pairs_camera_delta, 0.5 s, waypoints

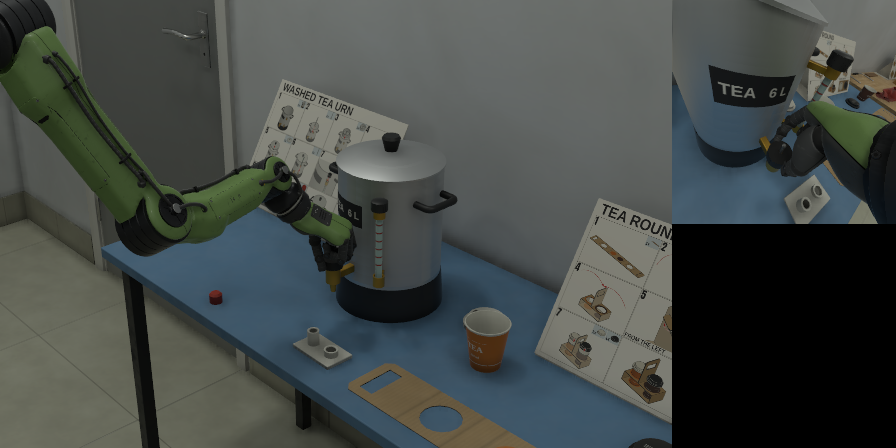R -5 67 1873, 5 75 66, 99 6 -15, 12, tips 0 28 125, 30 65 126, 6 45 69, -10 42 62. Base. Camera 1026, -1 -90 -44

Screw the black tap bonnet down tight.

position x=-1 y=+0 z=+0 grip=-8 thumb thumb_x=+18 thumb_y=+8 thumb_z=-3 index index_x=-12 index_y=-9 index_z=-3 middle middle_x=+0 middle_y=+0 middle_z=-1 ring ring_x=+0 ring_y=+0 ring_z=+0 | base forward=+0 left=+0 turn_left=+0.0
